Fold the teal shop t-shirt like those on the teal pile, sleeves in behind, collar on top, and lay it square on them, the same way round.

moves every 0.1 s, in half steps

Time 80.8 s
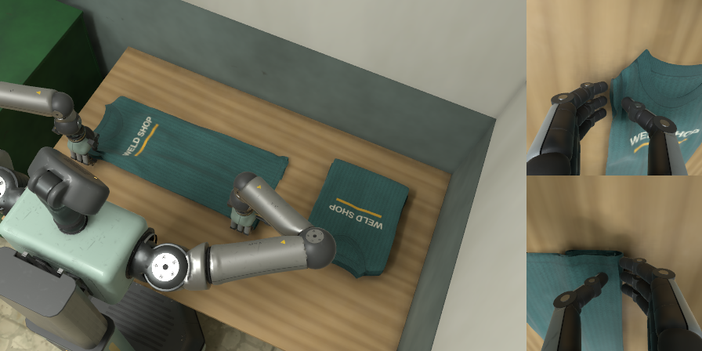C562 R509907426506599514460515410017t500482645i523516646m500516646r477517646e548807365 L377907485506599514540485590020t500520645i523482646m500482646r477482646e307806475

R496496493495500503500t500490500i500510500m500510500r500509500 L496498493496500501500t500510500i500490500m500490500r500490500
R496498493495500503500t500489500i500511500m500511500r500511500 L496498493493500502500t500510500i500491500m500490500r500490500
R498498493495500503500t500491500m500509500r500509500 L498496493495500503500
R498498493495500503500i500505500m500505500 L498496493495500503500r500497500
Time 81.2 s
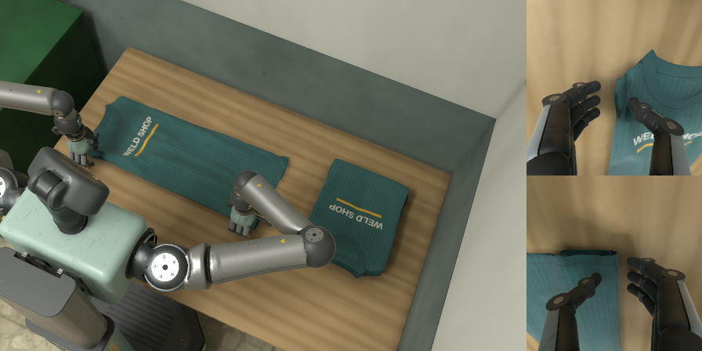C562 R508907425504599509460510409039t500471645i523528647m500528647r477528647e548807366 L377907483504599509540490591042t500530645i523471647m500471646r477471646e307806475

L497498495m500499500
Li500499500
R499498498
hold
R499496498t500499500i500501500m500501500 L497498495
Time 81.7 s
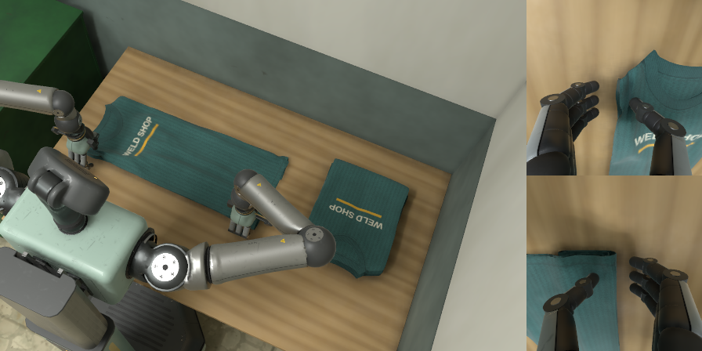C562 R508907424504600508460509409044t500468645i523530647m500530647r477530647e548807366 L377907483504600508540491591045t500532645i523470647m500469646r477470646e307806475

R498490493498502499500 L491498483498500501500
R495482488496502501500t500499500i500501500m500501500r500501500 L486498469
R491476487496502501500t500499500i500501500m500501500 L485498466498500501500
R491474489498504501500t500498500i500501500m500501500r500502500 L486496471496500501500
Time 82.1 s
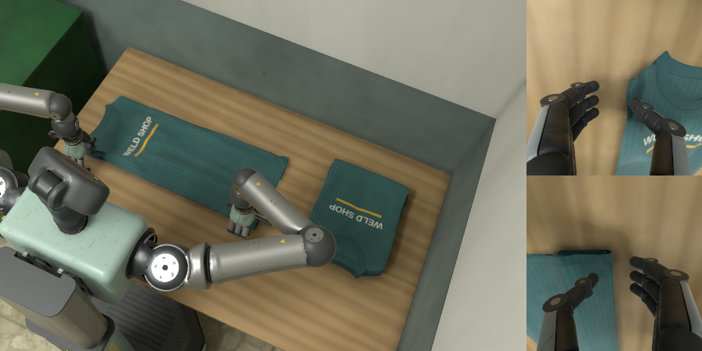C562 R508904423503600506459507409046t500468645i523531647m500531647r477531647e548805366 L375907478503600507540493591045t500532645i523470647m500469646r477470646e305807474

R491474495497506503500i500501500m500502500 L493490481495502503500
R492474498495508503500i500501500 L500480494495502503500t500502500i500498500m500499500r500498500
R490472505495508503500t500498500i500502500m500502500r500502500 L504466499495506503500
R487470509495508503500 L506454500495510503500m500498500
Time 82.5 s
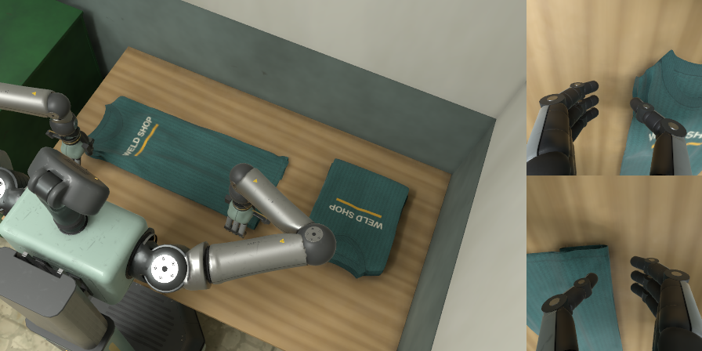C562 R506898422501600503454503411049t500466645i523532647m500533646r477533647e548803366 L374903475501600503543497590046t500533645i523468647m500469646r477469646e305805473

R483470509496510501500t500498500i500503500m500502500r500502500 L508452500495512503500t500502500i500498500m500498500r500498500
R479470513498512501500i500502500e489474528 L510456501498512501500m500498500
R479472515498514501500t500497500i500502500m500502500r500502500e487466529 L514462502498512501500t500502500i500498500m500498500r500498500
R479476515498516501500t500498500e485462529 L517468505499514502500
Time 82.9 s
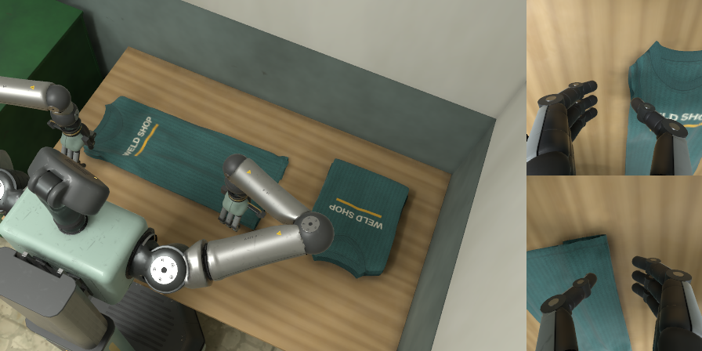C562 R502891425501600500446500416052t500464645i523534646m500534646r477534646e545797372 L376893476500600500551500586050t500535645i523467647m500467646r477467646e307800473

R479478515499516502500t500497500i500502500m500502500r500503500e486472525 L523472507500516500500t500503500i500498500m500498500r500498500e529464507
R479478515500516500500t500498500r500502500e489480524 L529472509500518500500t500502500e533456508
R476478516502518501500t500497500i500503500m500503500r500502500 L534472512500520500500t500503500i500497500m500497500r500497500e539462510
R474480517502520501500t500498500i500502500m500502500 L538472513500520500500t500502500i500498500m500498500r500498500
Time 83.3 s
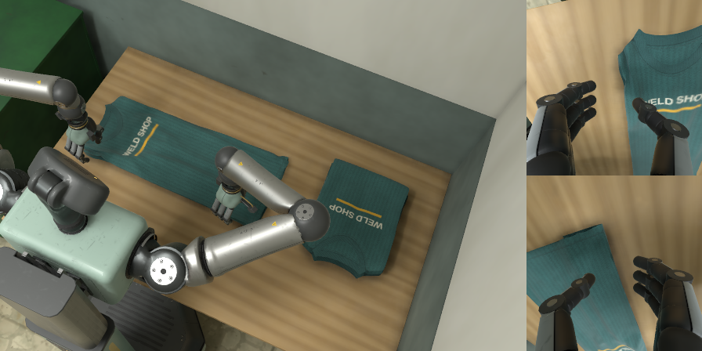C562 R497887429500600500435500424057t500462645i523536646m500536646r477537646e543792377 L382887478500600500562500579054t500537645i523465647m500465646r477465646e314792475

R471480519500522500500t500498500i500503500m500503500r500502500 L543472517500522500500t500503500i500497500m500497500r500497500
R471480519500524500500i500502500m500502500 L547474518500524500500t500502500i500498500m500498500r500498500
R469480520500524500500t500498500i500502500m500502500r500503500e478472533 L548476521500524500500t500503500i500497500m500497500r500497500
R469482520500526500500r500502500e474462532 L552478522501524498500t500502500i500499500m500498500r500498500
